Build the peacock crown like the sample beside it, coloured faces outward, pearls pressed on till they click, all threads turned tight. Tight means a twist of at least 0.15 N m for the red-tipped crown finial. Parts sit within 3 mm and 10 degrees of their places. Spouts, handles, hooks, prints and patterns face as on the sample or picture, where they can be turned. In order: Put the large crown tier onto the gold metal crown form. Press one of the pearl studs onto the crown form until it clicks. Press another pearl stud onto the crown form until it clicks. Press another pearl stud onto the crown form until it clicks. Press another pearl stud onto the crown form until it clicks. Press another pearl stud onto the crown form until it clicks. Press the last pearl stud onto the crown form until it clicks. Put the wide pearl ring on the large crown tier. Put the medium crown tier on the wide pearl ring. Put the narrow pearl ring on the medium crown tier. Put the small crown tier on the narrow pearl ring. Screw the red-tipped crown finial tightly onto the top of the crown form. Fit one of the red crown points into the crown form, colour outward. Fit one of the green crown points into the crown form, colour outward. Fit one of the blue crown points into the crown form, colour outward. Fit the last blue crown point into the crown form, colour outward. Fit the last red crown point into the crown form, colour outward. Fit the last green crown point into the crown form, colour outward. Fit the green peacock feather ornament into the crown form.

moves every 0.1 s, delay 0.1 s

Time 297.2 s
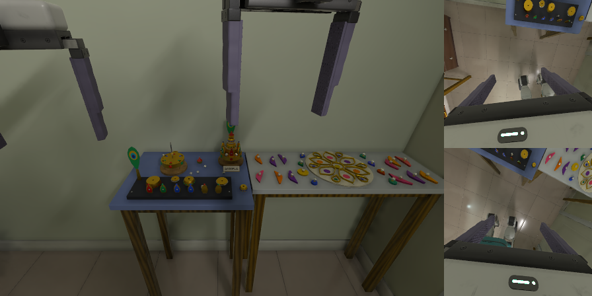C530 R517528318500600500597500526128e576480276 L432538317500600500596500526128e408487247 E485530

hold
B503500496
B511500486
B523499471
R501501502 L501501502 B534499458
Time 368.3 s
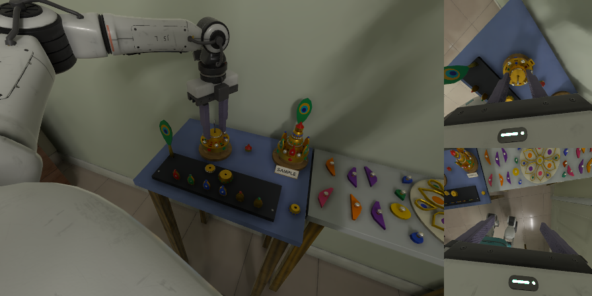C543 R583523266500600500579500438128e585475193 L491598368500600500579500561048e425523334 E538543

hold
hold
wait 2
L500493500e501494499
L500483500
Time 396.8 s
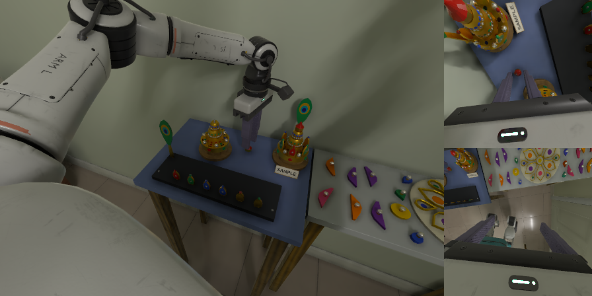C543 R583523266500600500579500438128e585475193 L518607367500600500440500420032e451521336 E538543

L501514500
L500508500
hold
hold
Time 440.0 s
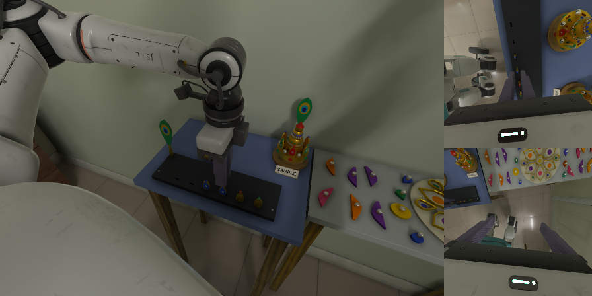C543 R583523266500600500579500438128e585475193 L497596322500600500537500593016e423521333 E538543

L500501500500500500500
hold
hold
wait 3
L499506500
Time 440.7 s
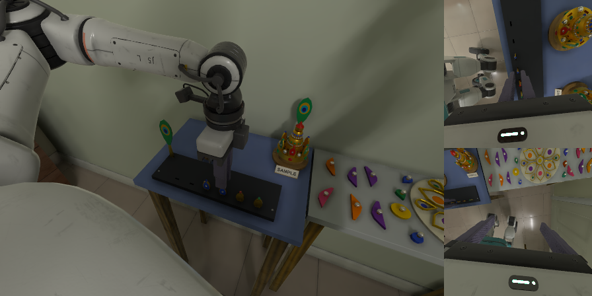C543 R583523266500600500579500438128e585475193 L497597322500600500537500593016e423522333 E538543

L499511500
L500515500
L500516500
L500513500
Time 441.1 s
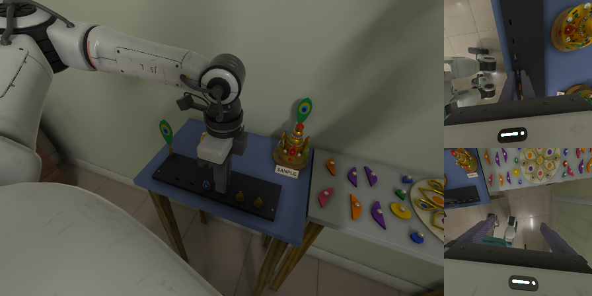C543 R583523266500600500579500438128e585475193 L497602322500600500537500593016e424523333 E538543

L500507500
hold
L500501500
L500501500500500500484
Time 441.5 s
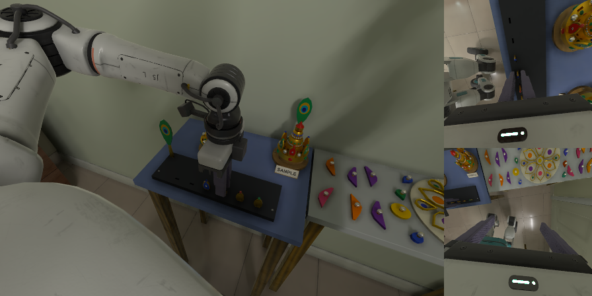C543 R583523266500600500579500438128e584475193 L497605322500600500537500593016e424525334 E538543

L500500500
hold
hold
hold
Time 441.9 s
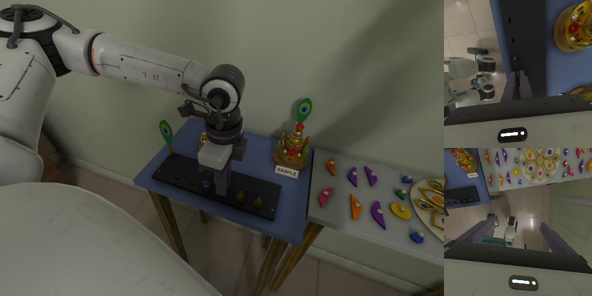C543 R583523266500600500579500438128e584475193 L497605322500600500537500593010e424525334 E538543

hold
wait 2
L500493500
L500484501500498500500
L500477507500491500500
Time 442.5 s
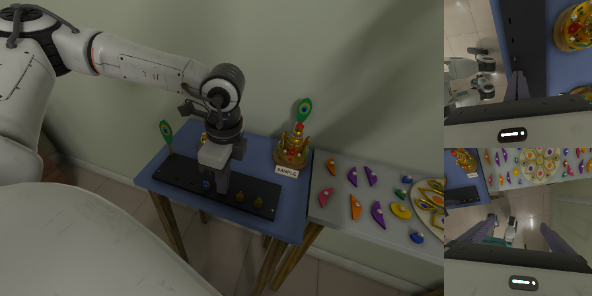C543 R583523266500600500579500438128e584475193 L497604322500600500537500593002e424524333 E538543

L501473514500482500500
L502478523500471500500e499489497
L502485529500464500500
L502489531500461500500
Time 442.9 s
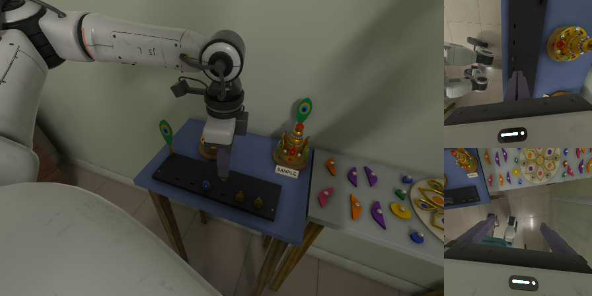C543 R583523266500600500579500438128e585475193 L498594328500600500511500599002e423521332 E538543

L502489531500460500500
L502489531501461500500
L503489531501461500500
L503489531500460500500e508491500
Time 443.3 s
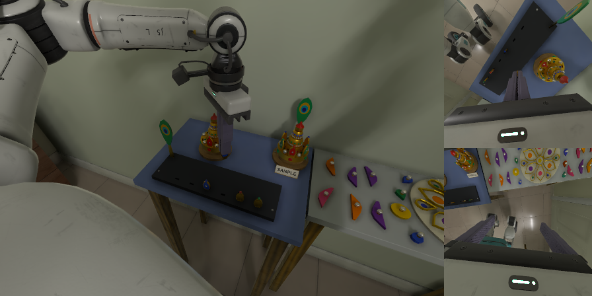C543 R583523266500600500579500438128e585475193 L498589342500600500452500588002e424519332 E538543

L502488531500460500500
L502488531501461501500
L502490531501461501500
L502495531501460500500
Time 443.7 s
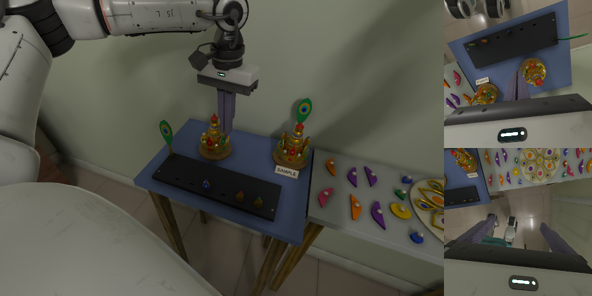C543 R583523266500600500579500438128e585475193 L500584356500600499410500544002e428516333 E538543

L502503529501462500500
L501518521501473500500
L501530512501485500500
L501526506500493500500
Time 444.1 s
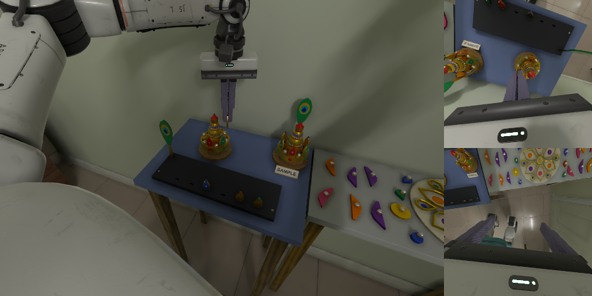C543 R583523266500600500579500438128e584475193 L500586368500600499400499492002e433517334 E538543

L500517502500498499500e500503501
L500508500
hold
hold
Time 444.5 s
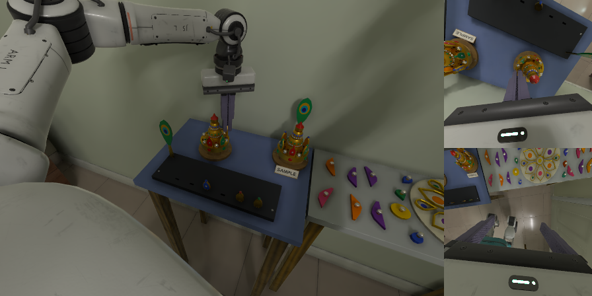C543 R583523266500600500579500438128e585475193 L500594369500600500401500485002e434519335 E538543

hold
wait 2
L500502500
L500503500
L500504500500500501500
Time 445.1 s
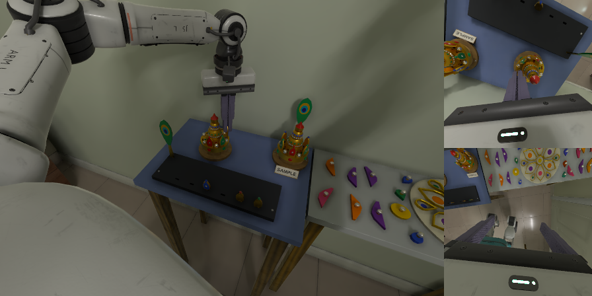C543 R583523266500600500579500438128e585475193 L500594369500600500401500486002e434519335 E538543

L500503500
hold
hold
L500502500
L500504500
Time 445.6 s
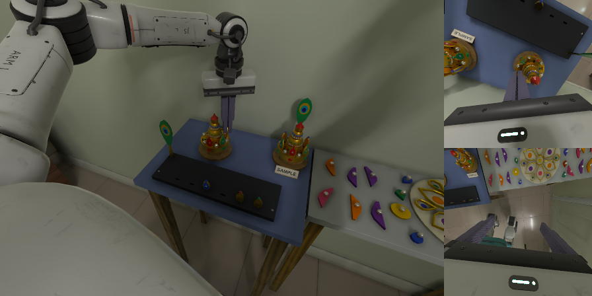C543 R583523266500600500579500438128e585475193 L500595369500600500401500486002e434520335 E538543

L500505500
L500504500
hold
L500501500
